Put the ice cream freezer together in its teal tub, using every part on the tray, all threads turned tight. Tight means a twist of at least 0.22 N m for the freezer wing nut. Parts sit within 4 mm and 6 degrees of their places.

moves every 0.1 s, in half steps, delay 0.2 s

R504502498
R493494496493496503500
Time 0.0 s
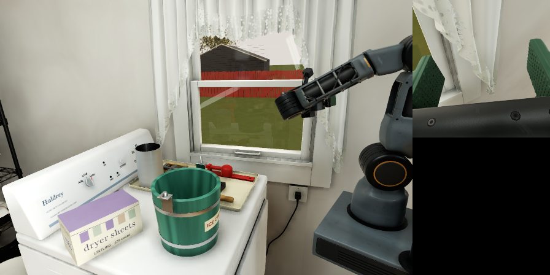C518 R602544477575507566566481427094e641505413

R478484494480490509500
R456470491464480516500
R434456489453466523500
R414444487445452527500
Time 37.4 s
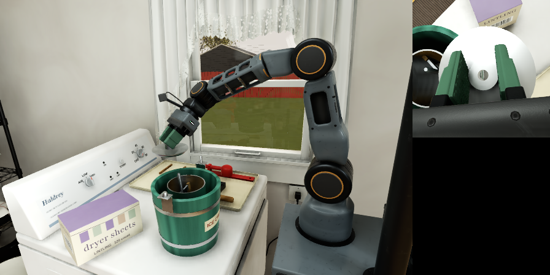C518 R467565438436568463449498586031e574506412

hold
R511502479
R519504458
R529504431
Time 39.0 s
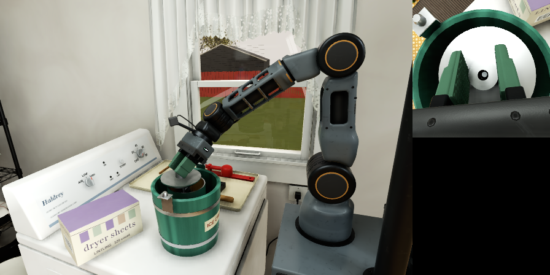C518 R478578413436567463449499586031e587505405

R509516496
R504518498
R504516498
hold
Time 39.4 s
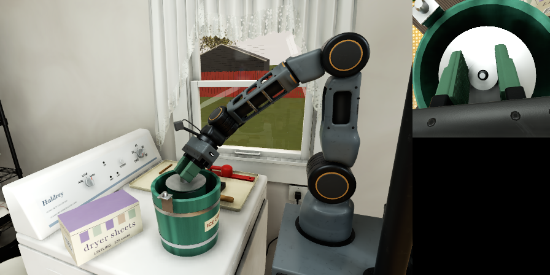C518 R480582412436567463449499586031e587505405

R506506499
hold
hold
R503502499500500500500
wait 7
R503502499500500500513
hold
hold
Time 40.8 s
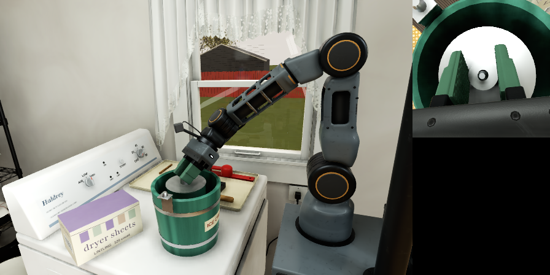C518 R480582412436567463449499586031e587505405

hold
R506498499
R514484504
R523470512
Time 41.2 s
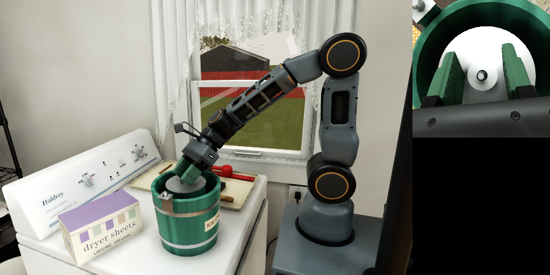C518 R480582412436567463449499586044e587505405

R529454530501504498500
R531446552502510497500
R535448580503518495500
R537460603503524495500
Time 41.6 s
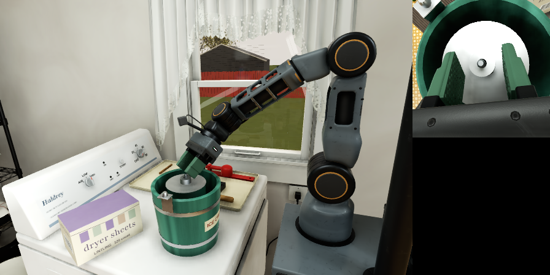C518 R485573419435568465452499588044e594505402

R537476619504530493500
R537494626503532492500
R538510629501534491500
R538522629501536491500
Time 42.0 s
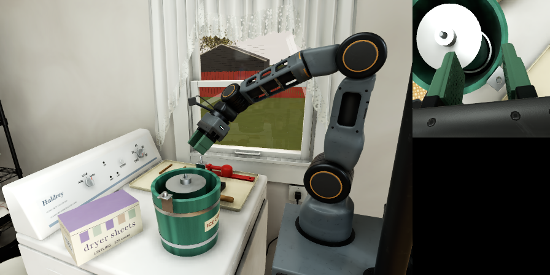C518 R493567444433572480470499596044e594505399

R536534628501538491500
R534542627501538494500
R534550624500538496500
R536558621500538496500
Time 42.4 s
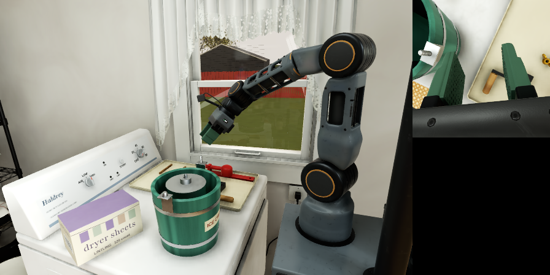C518 R499572467435575496493500600044e586505406

R532566619500536496500
R529572612500534496500
R527582608502534497500
R523588599501532498500
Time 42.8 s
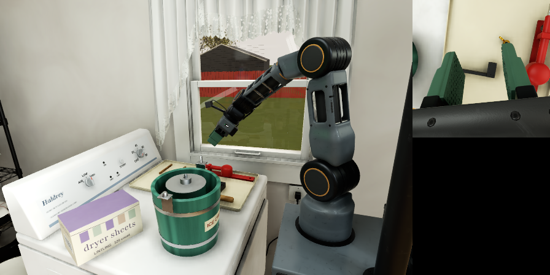C518 R505584493438577512520500598044e578507421

R517588579501526498500
R510584556501518498500
R506568532501512498500
R503548514
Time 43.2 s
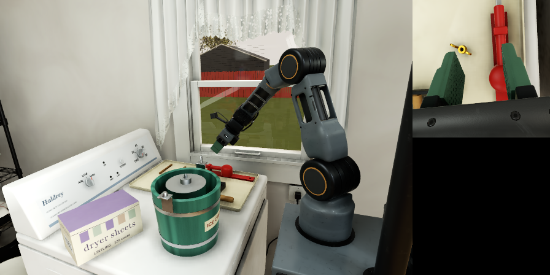C518 R509601513443578525539500592044e572513437

R502526501
hold
hold
hold
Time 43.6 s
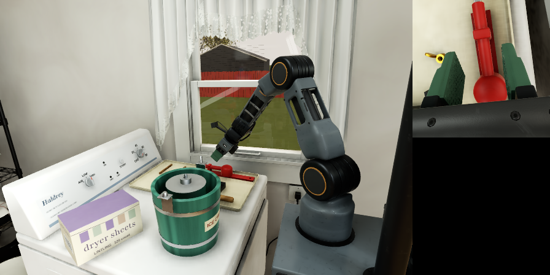C518 R509609516444579527542499591044e570516441

hold
hold
R504504498
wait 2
R504508498
R502524501
R499544502
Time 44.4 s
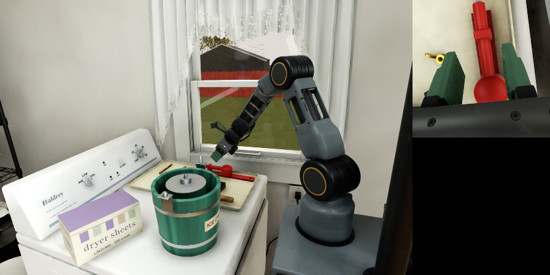C518 R509610516444579527543499591044e570516441

R496556502
R494556501
R497546501
R501534498
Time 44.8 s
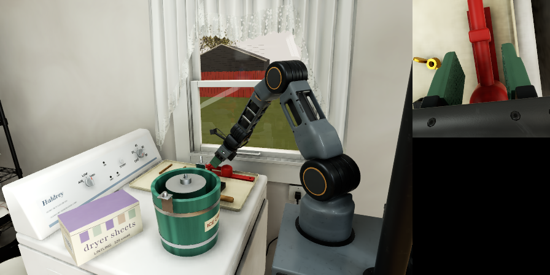C518 R507620517444579527542499591044e566520447

R504518498
hold
hold
hold
